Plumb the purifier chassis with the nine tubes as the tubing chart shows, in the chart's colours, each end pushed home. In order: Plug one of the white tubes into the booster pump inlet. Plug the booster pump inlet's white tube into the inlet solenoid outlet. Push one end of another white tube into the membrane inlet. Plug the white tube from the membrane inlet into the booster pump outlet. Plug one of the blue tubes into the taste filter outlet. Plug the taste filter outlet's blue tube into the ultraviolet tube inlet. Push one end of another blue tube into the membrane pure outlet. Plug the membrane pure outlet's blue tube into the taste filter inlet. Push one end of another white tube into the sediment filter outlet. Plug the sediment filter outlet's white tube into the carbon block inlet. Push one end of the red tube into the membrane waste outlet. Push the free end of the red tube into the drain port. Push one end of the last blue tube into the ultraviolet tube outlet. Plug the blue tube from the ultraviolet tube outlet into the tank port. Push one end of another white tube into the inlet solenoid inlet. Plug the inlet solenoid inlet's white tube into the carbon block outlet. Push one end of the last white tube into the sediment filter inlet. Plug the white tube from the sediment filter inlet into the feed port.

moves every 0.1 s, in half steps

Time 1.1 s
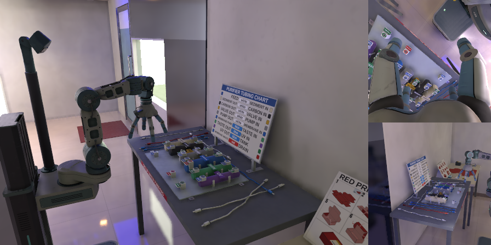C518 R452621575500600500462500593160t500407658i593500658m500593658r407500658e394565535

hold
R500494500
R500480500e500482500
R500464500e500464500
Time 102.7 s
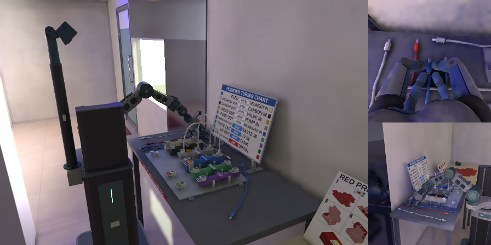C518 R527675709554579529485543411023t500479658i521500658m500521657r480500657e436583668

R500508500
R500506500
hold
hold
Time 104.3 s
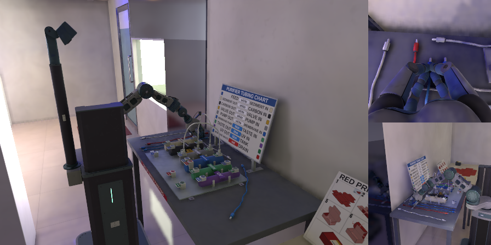C518 R527676709554579530485544411007t500490659i511500660m500515658r486500658e437583668

hold
hold
hold
hold
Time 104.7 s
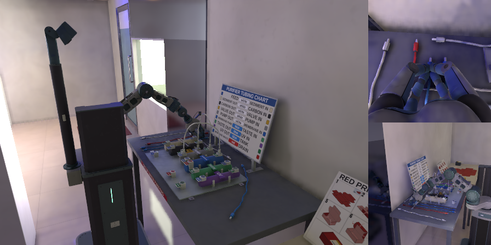C518 R527676709554579530485544411004t500491659i511500659m500514658r487500658e437584668

R498496499
R494476498
R487442495501500498500
R476412490
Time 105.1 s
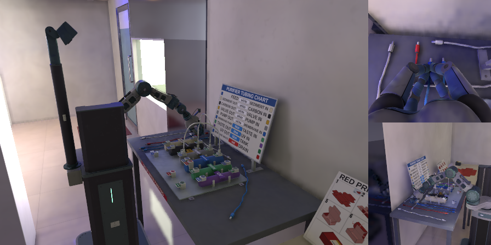C518 R525668708555578530485544411004t500491659i511500659m500514658r487500659e434580667

R463396485501498498500
R457392478501498498500
R449392472501498498500
R445394471501496498500
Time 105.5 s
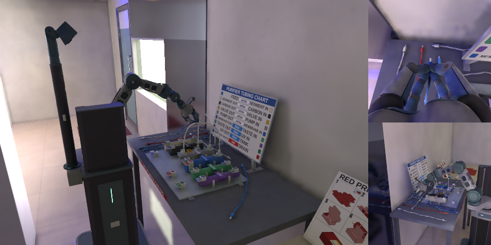C518 R515645703556577531488545412004t500491659i511500659m500514658r487500659e419567662

R440398471502494501500
R439400469500494500500
R436400465499494497500
R435402465497492497500
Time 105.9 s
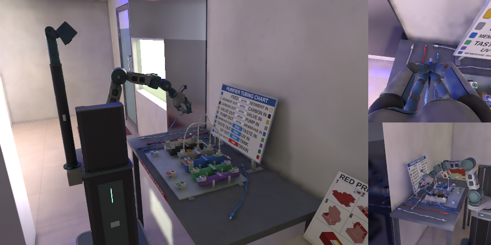C518 R502623696556575534493546411004t500491659i511500659m500514658r487500659e401558656

R435402465493492495500
R435404465488492493500
R433406464483490489500
R434406460479490487500
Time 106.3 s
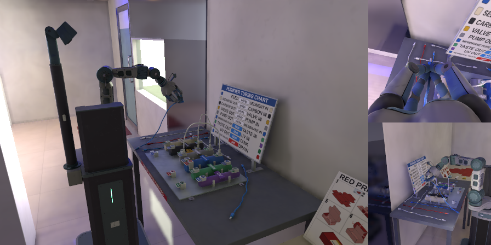C518 R488602688560574531502537407004t500491659i511500659m500514658r487500659e382555652

R437408459474488489500
R437408459468488489500
R440412456463488489500
R445416456463488491500
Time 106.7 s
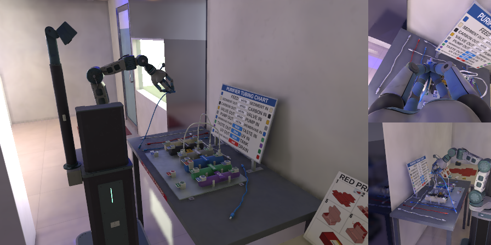C518 R475583679564574519514514402004t500491659i511500659m500514658r487500659e367556650

R457430458466488493500
R468446463470490494500
R479464472478494495500
R488478482486496497500
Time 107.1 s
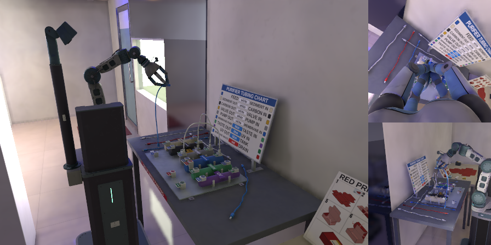C518 R469573672567574510520495402004t500491658i511500659m500514658r487500659e363555649

hold
R500498496497500501500
hold
hold
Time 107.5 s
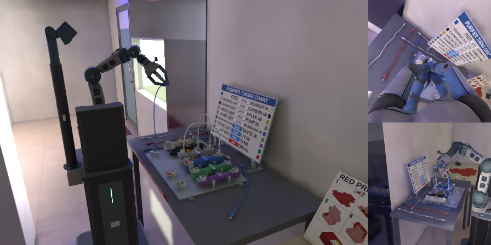C518 R468572671567574509521493402004t500491658i511500659m500514658r487500659e363555649

hold
hold
hold
hold
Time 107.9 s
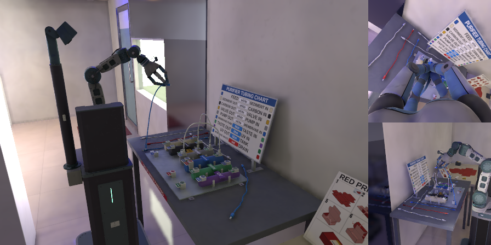C518 R468572671566574509521493402004t500491658i511500659m500514658r487500659e363555649

hold
hold
hold
hold
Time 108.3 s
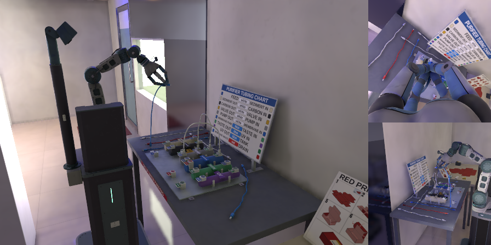C518 R468572671566574509521493402004t500491658i511500659m500514658r487500659e363555649

hold
hold
hold
hold
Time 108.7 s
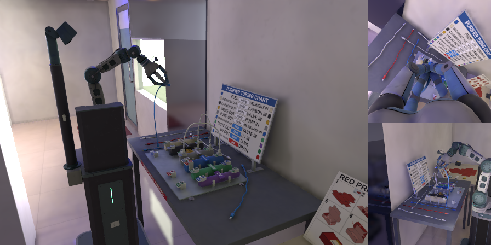C518 R468572671566574509521493402004t500491658i511500659m500514658r487500659e363555649

hold
hold
hold
hold
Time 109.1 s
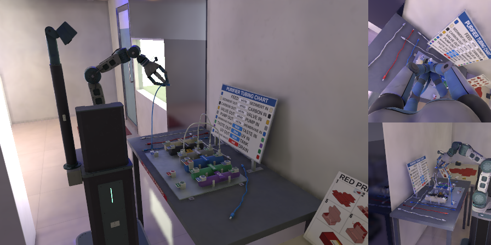C518 R468572671566574509521493402004t500491658i511500659m500514658r487500659e363555649

hold
hold
hold
hold
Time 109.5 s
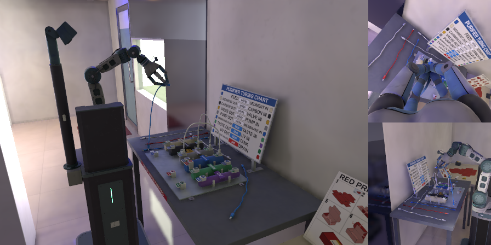C518 R468572671566574509521493402004t500491658i511500659m500514658r487500659e363555649

hold
hold
hold
hold
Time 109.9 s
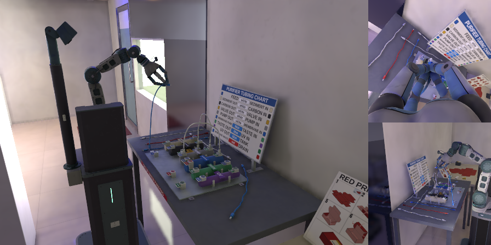C518 R468572671566574509521493402004t500491659i511500659m500514658r487500659e363555649

hold
hold
hold
hold
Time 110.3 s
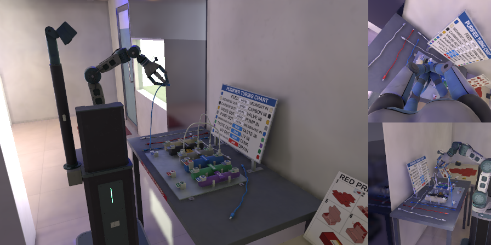C518 R468572671566574509521493402004t500491659i511500659m500514658r487500659e363555649

hold
R500480500
R500462500
R503458499498500499500
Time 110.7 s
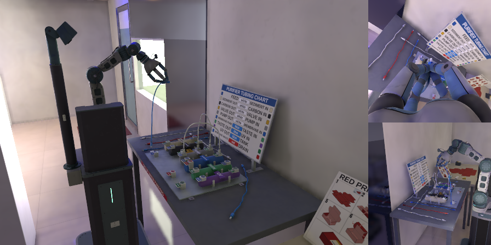C518 R468567671567574509521493402004t500491658i511500659m500514658r487500659e365555650

R503466499
R499482502500500500500
hold
hold
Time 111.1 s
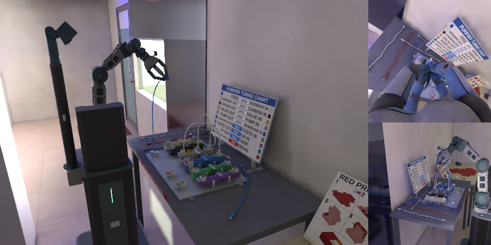C518 R468563671567574510521493403004t500491659i511500659m500514658r487500659e371555654

hold
hold
hold
R501500498
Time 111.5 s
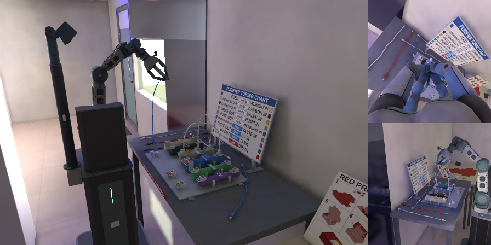C518 R468563671567574509521493402004t500491659i511500659m500514658r487500659e371555654

hold
R501500498
hold
hold
hold
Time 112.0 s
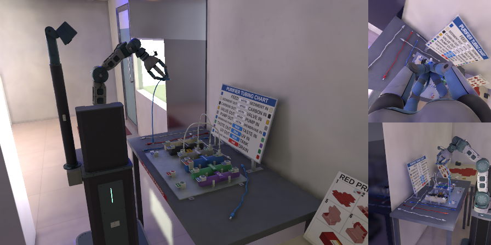C518 R468563671567574509521493403004t500491658i511500659m500514658r487500659e372555654

B498500500
B492500500
B484500500
B476500500
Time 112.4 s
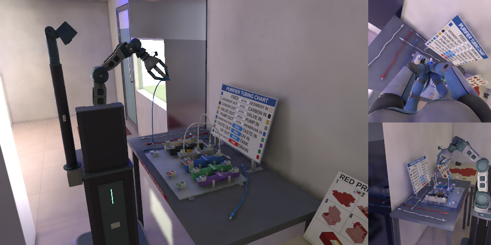C518 R470563668567574509521493402004t500491659i511500659m500514658r487500659e373555651

B468500500
B461500500
B454500500
B448500500
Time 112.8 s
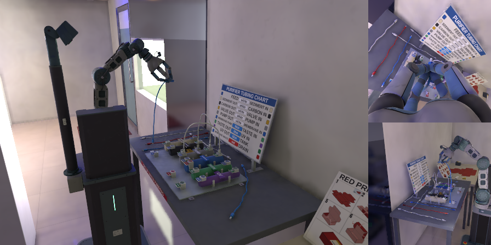C518 R477563652567574509521493402004t500491659i511500659m500514658r487500659e380555635

B442500500
B438500500
B435500500
B433500500
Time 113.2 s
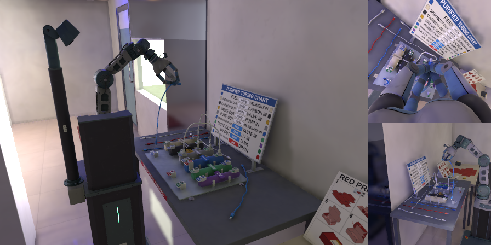C518 R488563627567574509521493402004t500491659i511500659m500514658r487500659e391555611

B431500500
B431500500
B432500500
B434500500
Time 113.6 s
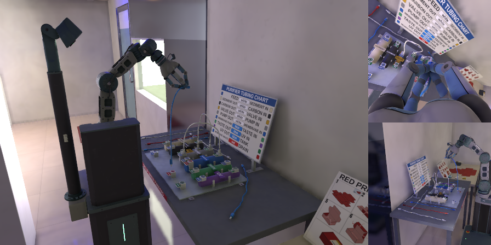C518 R501563599567574509521493402004t500491658i511500659m500514658r487500659e404555583

B437500500
B441500500
B445500500
B451500499
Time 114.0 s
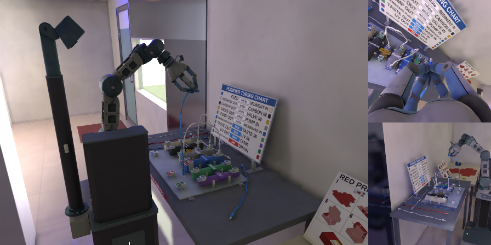C518 R512563575567574509521493402004t500491659i511500659m500514658r487500659e415555558

B457500499
B464500500
B472500500
B480500500
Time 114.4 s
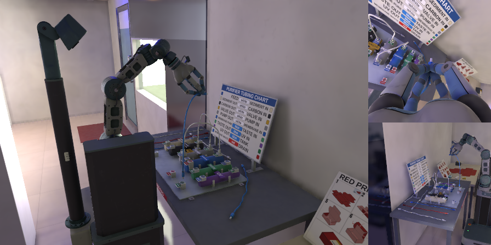C518 R519563560567574509521493402004t500491658i511500659m500514658r487500659e422555544

B488500500
hold
hold
B500500500
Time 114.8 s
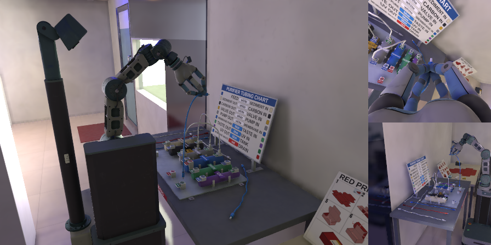C518 R520563557567574509521493402004t500491659i511500659m500514658r487500659e423555541

R501498498
R499494491496498498500e516498502
R497496490494498498500e521498502
Re513500499
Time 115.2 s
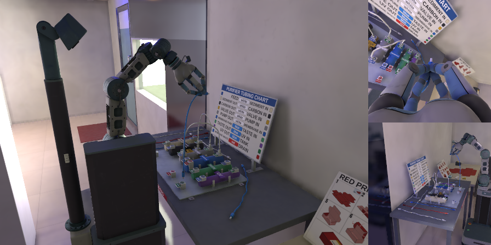C518 R520562556568573508522491403004t500491659i511500659m500514658r487500659e425555541

hold
hold
hold
hold
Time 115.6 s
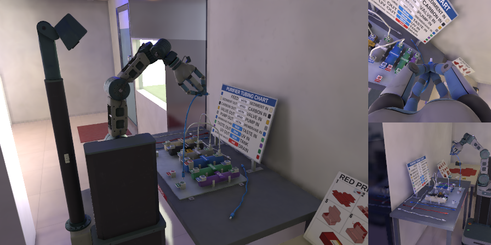C518 R520563556568573508522491403004t500491659i511500659m500514658r487500659e426555541

hold
hold
hold
hold
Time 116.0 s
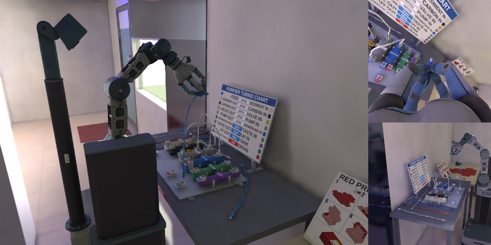C518 R520563556567573508522491403004t500491659i511500659m500514658r487500659e426555541

hold
hold
hold
hold
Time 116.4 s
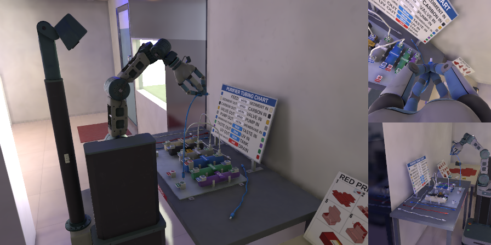C518 R520563556567573508522491403004t500491659i511500659m500514658r487500659e426555541

hold
hold
hold
hold
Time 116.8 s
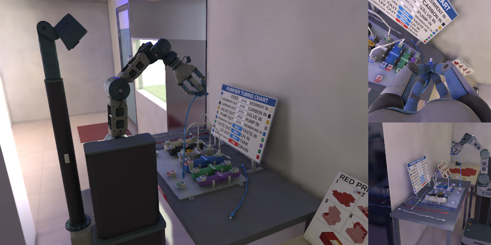C518 R520563556567573508522491403004t500491658i511500659m500514658r487500659e426555541

R507502488e498500480
R518506473e499500461
R534512449498498499500e506508442
R544520429496494500500e519518428
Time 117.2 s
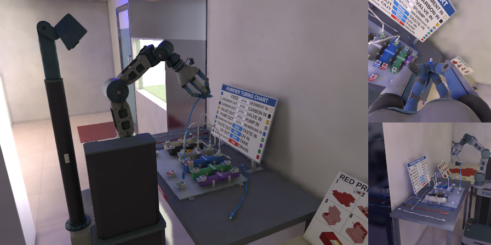C518 R525565548568573507522489403004t500491659i511500659m500514658r487500659e426555534

R548528414489486500500
R547536405478476500500
R539550410470466499500
R531564424465460496500
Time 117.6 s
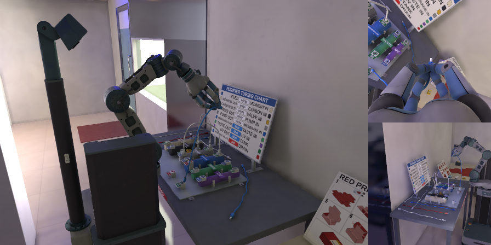C518 R534574529567574507540472413004t500491658i511500659m500514658r487500659e431561514

R521576448460456497500
R511586472458454498500
R505588498456450497500
R502586516456450497500
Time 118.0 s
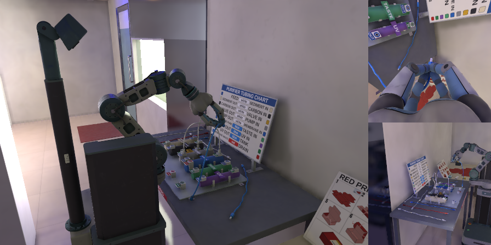C518 R537593525566574507565447445004t500491658i511500659m500514658r487500659e429566502

R502582531454450496500
R504578543453448498500
R506572550453448498500
R508566555454448496500
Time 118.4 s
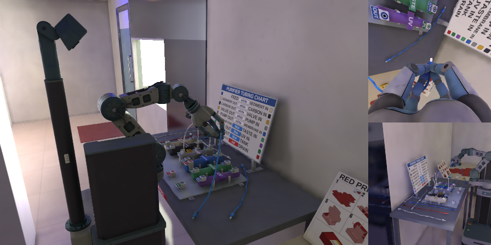C518 R538609534565575506576435493004t500491658i511500659m500515658r487500659e429566504

R511562563454448496500
R515558569456450497500
R522556574458452498500
R527552578460452497500
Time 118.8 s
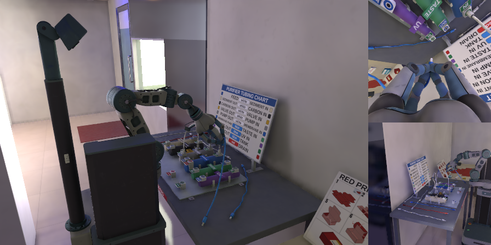C518 R542622549564576506568440542004t500491658i511500659m500515658r487500659e438560509

R529552583462456497500
R532554585467460497500
R534560585473468498500
R536564582479476498500
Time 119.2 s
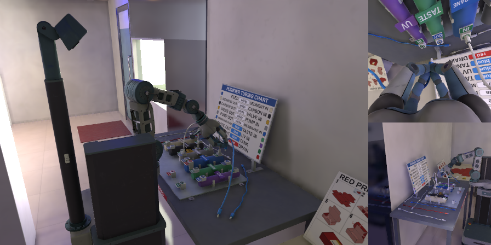C518 R549635566564577505552453571004t500491658i511500659m500515658r487500659e453555523

R528566563488486497500
R519562544
R510546523
R504528510
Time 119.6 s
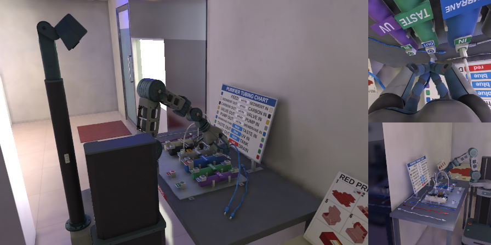C518 R553647575564577505548455575004t500491658i511500659m500515658r487500659e464556536

R501514503
hold
hold
hold
hold
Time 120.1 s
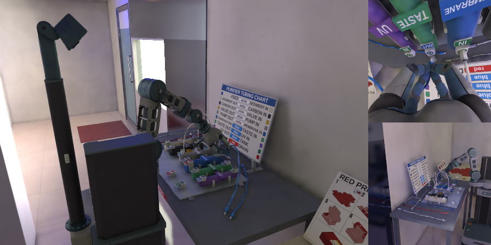C518 R553648575564576505548454575004t500491658i511500659m500515658r487500659e465556536

R497502501494498498500
R497506503488498493500
R494510504487500490500
R497512503487502490500
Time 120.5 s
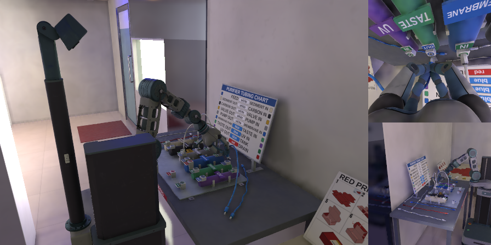C518 R552649575567574501546457578004t500491658i511500659m500515658r487500659e465557540

R497512501488500493500
R499512502491500496500
R497510501
R498510499
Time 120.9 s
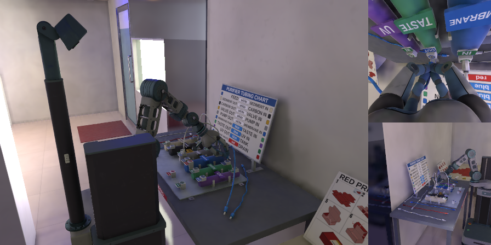C518 R552651575570572496545461581004t500491658i511500659m500515658r487500659e466558545

R501512498
R501512498
R500512500
R498512499
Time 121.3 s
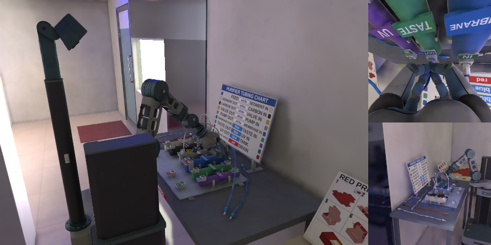C518 R552653575570571496545461580004t500492658i511500659m500515658r487500659e467559546

R498512499
R500510500
hold
R500500500500500500500
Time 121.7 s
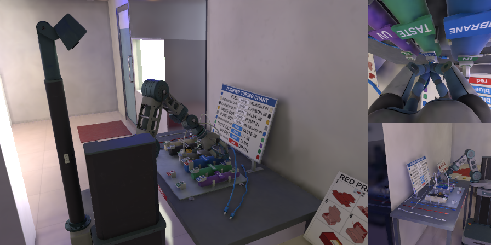C518 R552654575570571496544461580004t500492658i511500659m500515658r487500659e467559547

hold
hold
hold
hold
hold
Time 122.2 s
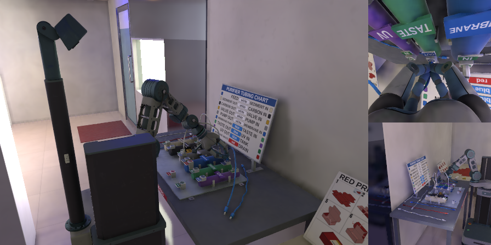C518 R552654575570571496544460580004t500492658i511500659m500515658r487500659e467559547

Ri490500495m500491496r510500495
Rt500501498i496500497m500496497r504500497
Rt500492499i505500498m500503498r496500498
Rt500487499i510500499m500506499r492500499
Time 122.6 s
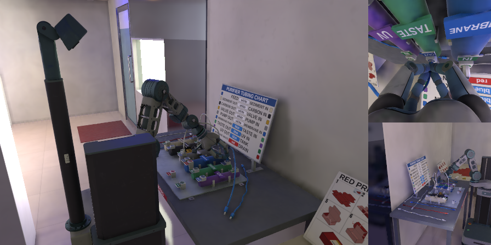C518 R552654575570571496545461580010t500488657i513500658m500517658r485500658e467559547

Rm500506499r492500499
Ri507500500m500505500r493500499
Rm500502500r496500500
Rr499500500
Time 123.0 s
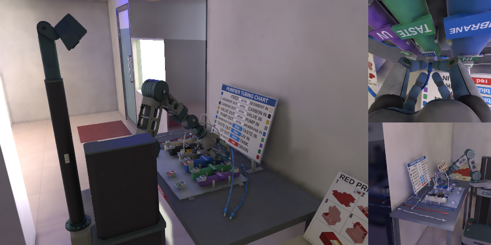C518 R552654575570571496545461580025t500478657i521500657m500522657r478500657e467559547

hold
Rr501500500
R500498500501500503500
R501498498506500507500
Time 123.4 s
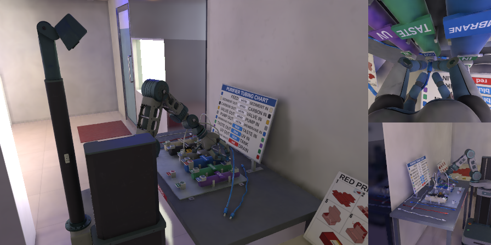C518 R552654575569572497545460580024t500478657i521500657m500522657r478500657e467559546

R503498497509500510500
R509494499510500513500
R514492503512500513500
R514494502512500513500
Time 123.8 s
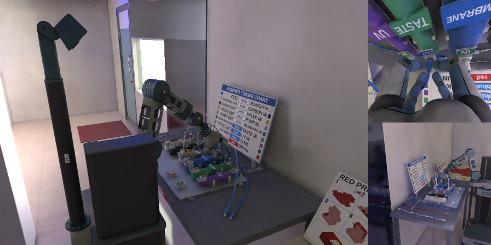C518 R554653575562578502549459577024t500478657i522500657m500522657r479500657e469558541

R513498501511500511500
hold
R503500499
hold
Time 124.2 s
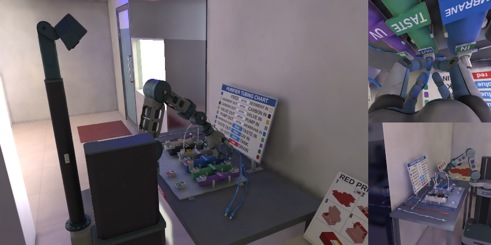C518 R555653576560580505551458575024t500478657i522500657m500522657r479500657e470558539

Rr499500501
hold
hold
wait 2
R500498500t500505500i495500500m500495500r506500500
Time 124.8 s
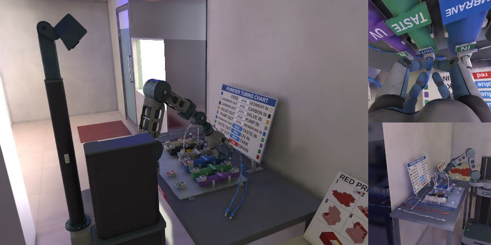C518 R555653576560580505550457575024t500478657i522500657m500522657r478500658e470558539

hold
Rt500505500i495500500r506500500
Rt500505500i495500500m500495500r506500499
Rt500505500i495500500m500495500r506500499
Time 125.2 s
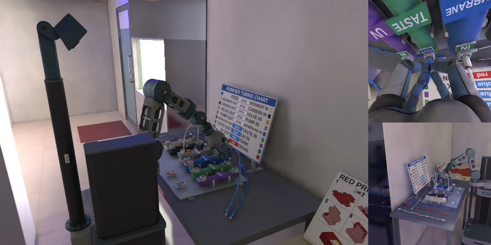C518 R555653575560580505551457575014t500484658i516500657m500517657r484500658e470558539

Rt500500499i495500500m500495500r506500500
Rt500499500i500500499m500495500r506500500
Rt500499499i500500499m500494499r507500499
Rm500493499r503500498
